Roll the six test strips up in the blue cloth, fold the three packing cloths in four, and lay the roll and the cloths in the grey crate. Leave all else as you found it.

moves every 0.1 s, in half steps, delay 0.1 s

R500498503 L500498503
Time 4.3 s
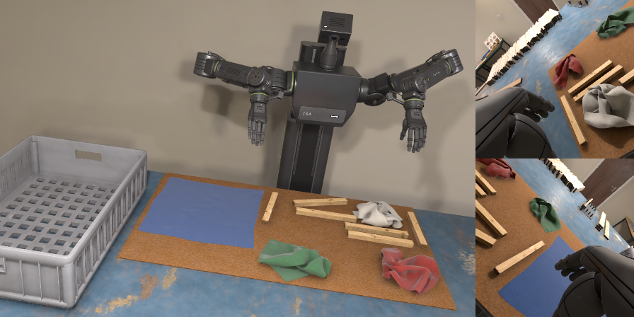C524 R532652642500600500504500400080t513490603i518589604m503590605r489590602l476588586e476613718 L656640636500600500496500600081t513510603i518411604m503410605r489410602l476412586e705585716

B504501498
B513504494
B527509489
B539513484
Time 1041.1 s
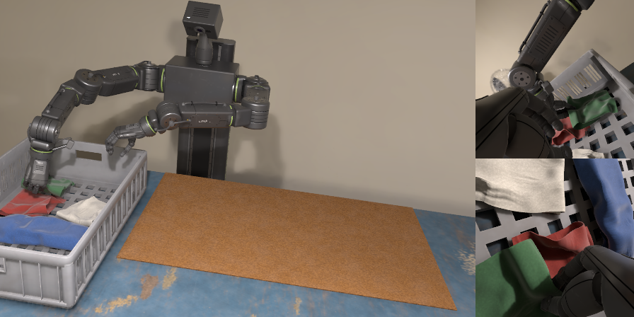C524 R366686574464582545518554418000t512533605i518544606m503544606r489541603l475543593e381624646 L422654587466594494593534516020t513477604i517445605m503444605r490443602l477442592e525624626

R503494495489500502500t501481500i500519499m501515499r500521500l502519499
R503496495490500500500m500511499r501511499l502509498e499492502
R503494495490500500500t500494500i500506499l501504499
R504494498490500500500m500502500
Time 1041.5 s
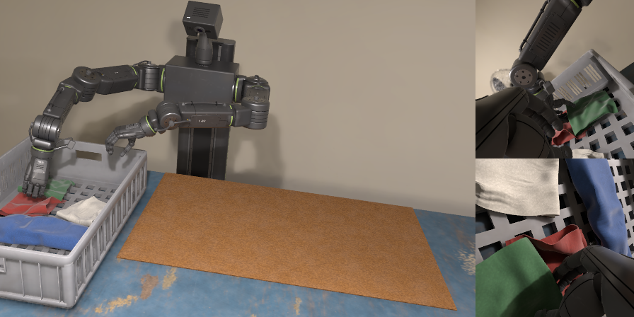C524 R366685572464584540518549414034t513516604i518563605m503562605r489563603l476564592e379622647 L422654587466594494593534516020t513477604i517445605m503444605r490443602l477442592e525624626

R505494496489500502500
R503494495489500502500
R503496495490500500500
R505496496490500500500
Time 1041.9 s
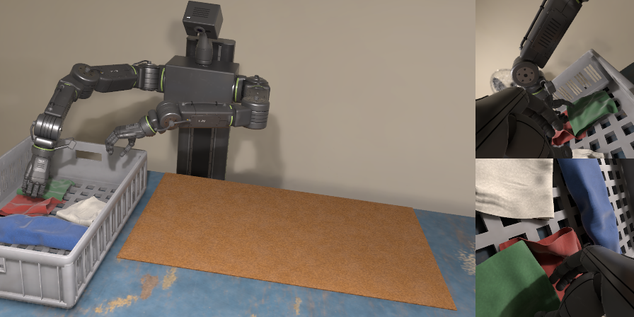C524 R367685571463586535517543412035t513515605i517563605m503563605r490563602l476565592e377620648 L422654587466594494593534516020t513477604i517445605m503444605r490443602l477442592e525624626

R503496500490500500500
R503496502489500502500
R502496504489500502500
R502496504490500500500
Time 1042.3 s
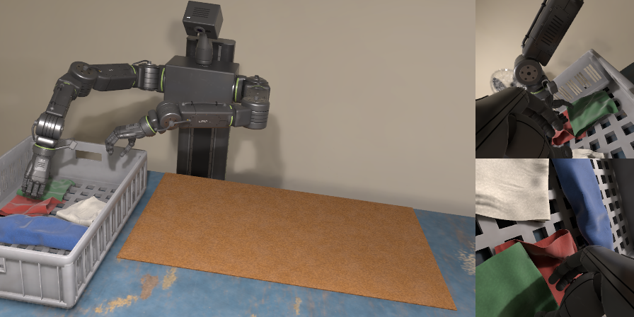C524 R367685570463588530517538409035t513515605i517563605m503563605r490563602l476565592e375619650 L422654587466594494593534516020t513477604i517445605m503444605r490443602l477442592e525624626

hold
hold
R503498502
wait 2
R502486504497500500500t500495500i500505500m500506500r500506500l500506500
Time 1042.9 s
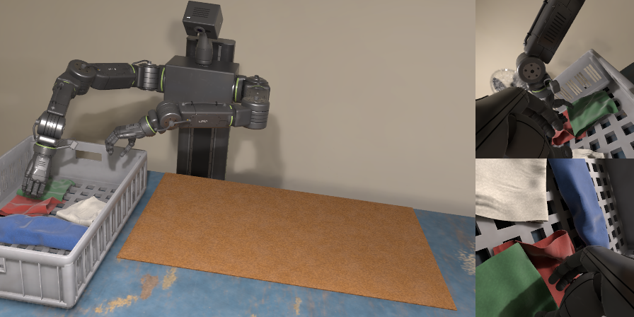C524 R367685570463589527517535408035t513515605i517563605m503563605r490563602l476565592e373618652 L422654587466594494593534516020t513477604i517445605m503444605r490443602l477442592e525624626

R502472504494500501500t500489500i500511500m500511500r500511500l501509500
R502452504489500502500t500488500i500511500m500511500r500512500l501509499
R501434506487500501500m500507500
R505422511484500498500i500503500l500503499
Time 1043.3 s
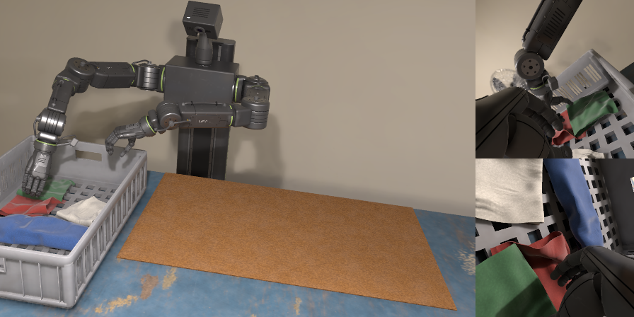C524 R367681570462589524517532407053t513507605i518573605m503572605r490573602l477574592e371616653 L422654587466594494593534516020t513477604i517445605m503444605r490443602l477442592e525624626

R507416517483500496500l500501500
R511416525481502492500
R515416530481502489500l500501500
R516418536480502486500
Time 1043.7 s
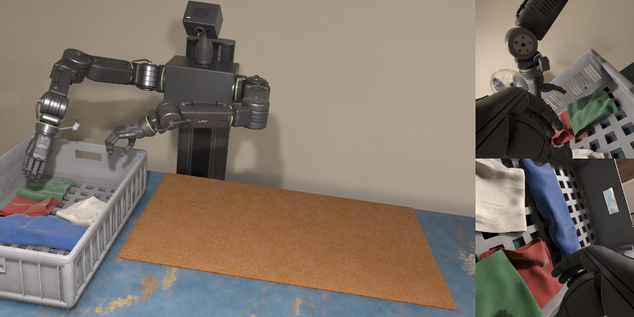C524 R368668572464592515517522404060t513503605i518576605m503575605r490576602l477576591e366610660 L422654587466594494593534516020t513477604i517445605m503444605r490443602l477442592e525624626

R518420537482502485500
R519422543482502485500e467482557
R519424545482502485500e468486558
R523430553480502483500e464496565
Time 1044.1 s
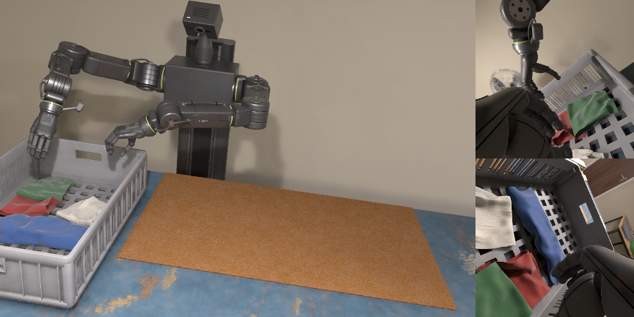C524 R370654577472596504517509402060t513502605i518576605m503575605r490576602l477577591e359607671 L422654587466594494593534516020t513477604i517445605m503444605r490443602l477442592e525624626

R525438562479500481500e461506568
R526450570479500481500
R526462577481498482500
R527470580481498482500
